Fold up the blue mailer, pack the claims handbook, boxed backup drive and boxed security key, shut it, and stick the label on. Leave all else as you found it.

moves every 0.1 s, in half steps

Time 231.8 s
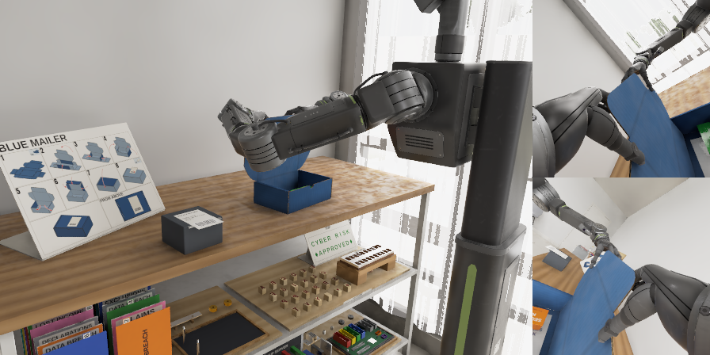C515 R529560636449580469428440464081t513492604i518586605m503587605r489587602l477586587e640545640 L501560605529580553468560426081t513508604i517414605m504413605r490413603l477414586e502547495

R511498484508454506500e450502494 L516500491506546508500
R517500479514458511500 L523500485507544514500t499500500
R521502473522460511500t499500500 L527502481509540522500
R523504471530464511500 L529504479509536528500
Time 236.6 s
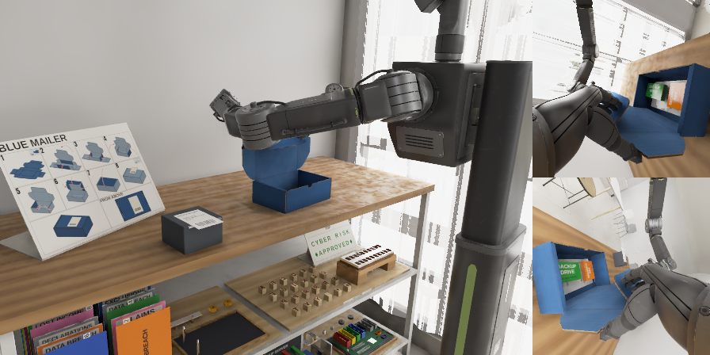C515 R538567640448585502469483406078t511494604i518585605m504585605r489584602l477583588e635539642 L497567599499585553406518470076t510505605i518417606m503416606r490418603l477418589e499536502

R507504478489546486500i500498501 L522502493486454489500t503483503i500508502m500504500
R505502472491546484500m499497500 L528502495484454489500t503487502i500505501
R497502468489546482500t505502501 L534502503482456489500t503491501r500502500
R491500466487544481500m498497501 L538500511482458487500t502496500i500499499
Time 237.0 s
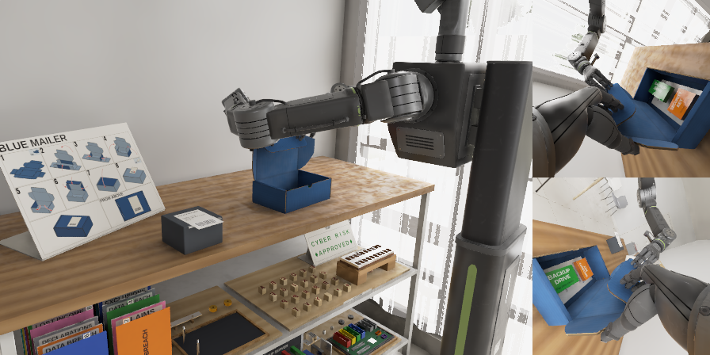C515 R538568635458590509444482419077t510493604i518584605m504582605r490584602l477583588e641536643 L501567598491590543419518444063t511497606i518423607m504420605r490421602l477420590e498534496

R481498465483538485500t506503501 L537496521485464483500t502499500i500498499l500501500
R475492467478530491500t506504501m499500501 L533492527491472480500t502501500i500497499m500499500
R467488471472520497500t506505501 L529486533497482472500t502502500
R465484477470510501500m499502500 L523484533503490470500t502501500i500497500m500498500
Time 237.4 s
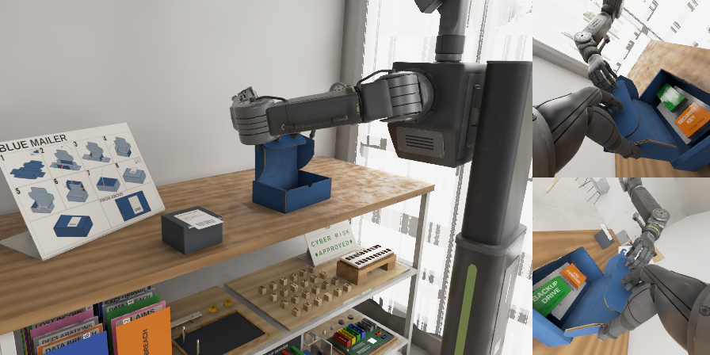C515 R534566631464593503431476432076t515493604i518583605m503581605r489584602l477583588e639535643 L506566602497593537432525431070t511502605i518420606m503419606r490422602l477422590e498533498

R473488483474504503500m499503500 L515484527505496476500t502504499i500496499m500497499r499494500l500495498
R482492487482500503500t500505501 L509488516505500484500m500497500
R492496492t499506501m500502500
Rt498506501i499500500 Lt502497501
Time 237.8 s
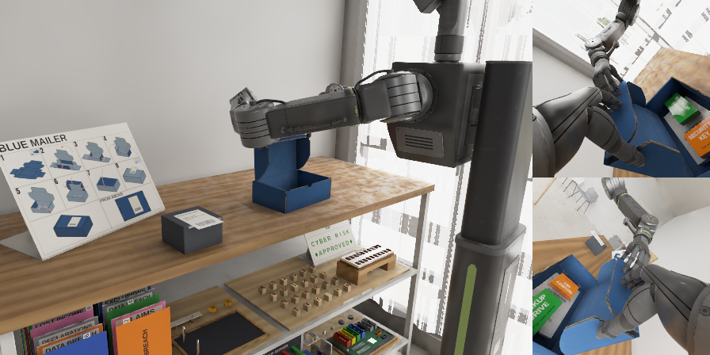C515 R531565629462592494431468435077t516494604i518584605m502584605r489584602l477583588e636537642 L508565605506592538435533432080t512509603i518417605m503416605r489417602l477417588e498535501

Rt497506501
R502498498m501500500 L502498498t502494502
Rt497505501 Lt501493502
Rt497505501 Lt501492502
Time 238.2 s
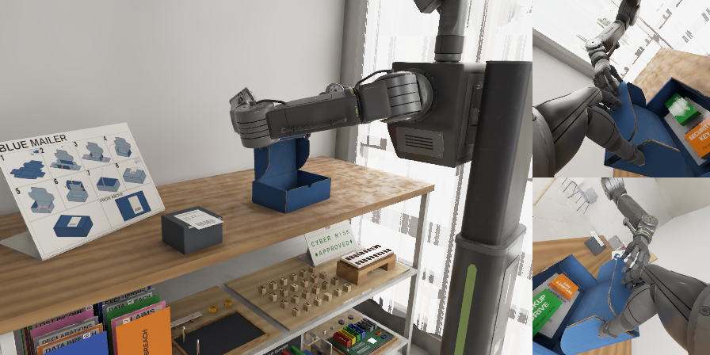C515 R531565629462592494431467435076t514496604i517584605m503584605r489584602l477583588e636537642 L507565605506592539435533432079t513508604i518416605m503416605r489417602l477417588e498535501

Ri500499500 Lt501492502
Rt497505501m500499500
Lt501493501
R500498496 Lt501493501
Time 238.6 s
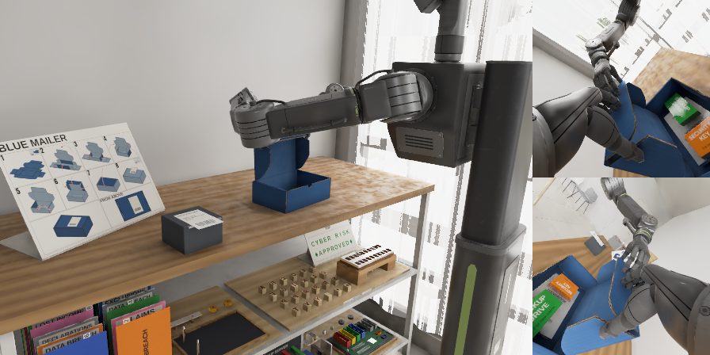C515 R531565629462592494431467435075t513496605i517584605m503584605r489584602l477583588e636537642 L507565605506592539435533432077t513505605i518416605m503416605r489417602l477417588e498535501

R498498494502500502500t498504501i500498501 L504498500
R498498492
Ri501498501
R500498496 Lt500495501
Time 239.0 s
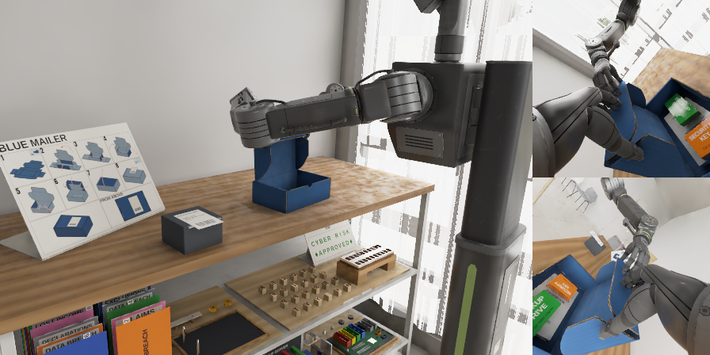C515 R531564628461592494432467435075t512495605i517582606m503583605r489584602l477583588e636537642 L508565605506592539435533432075t513504605i518416605m503416605r489416602l477417588e498535501

Li500500501
Ri501501499
Rt499504500
R498496506492500504500 L496492500506498492500i500501500
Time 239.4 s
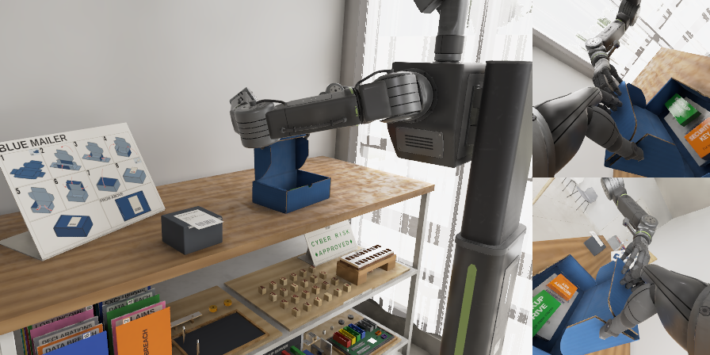C515 R531564628461592494432467435075t512496605i518583605m503583605r489584602l477583588e636537642 L508565605506592539435533432076t513504605i518416606m503416605r489416602l477417588e498535501

R491490518479502513500 L484486501515494481500t499496501
R491486526469506521500 L476484501523488471500i500501499
R493484526465510527500 L472484499527484467500
R499488522465514525500 L478488495527480467500t499496500
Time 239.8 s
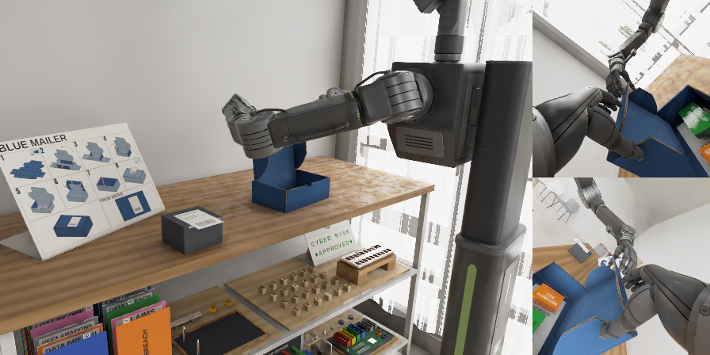C515 R529562632450584480435448445075t512496604i518584605m503583605r489584602l477583588e637542641 L504562606518584551447552433075t513504605i518417605m503416605r489416602l477417588e500540499

R505490516469520523500i500499501 L484490491523478471500i500499500
R506494512477530513500 L490492494515470477500t500497500
R502498506486538503500 L494496498505462486500e497494466
R498500504492544492500t501502501e529464515 L494500502494456492500t501498500
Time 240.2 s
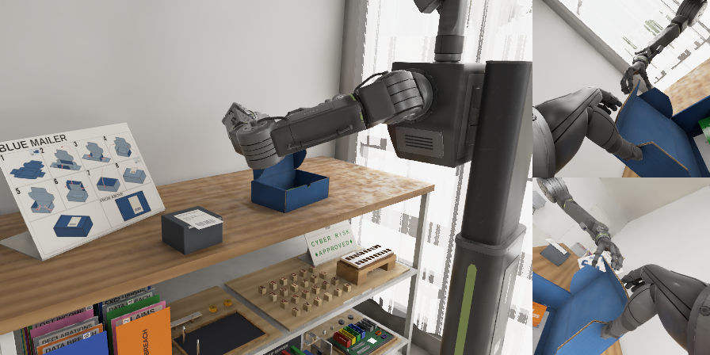C515 R529561635441578480430438465074t511496604i518583606m503583605r489584602l477583588e642547640 L502561606518578560467562429075t512503604i518416605m503416605r489416602l477417588e501545492

R494502506495544486500 L494502504486456493500
R494502508497542482500 L494502506482458493500
R492502508495540482500 L492502508480460493500t501499501
R492502508495536478500t502502500 L492502508478464493500e483404519
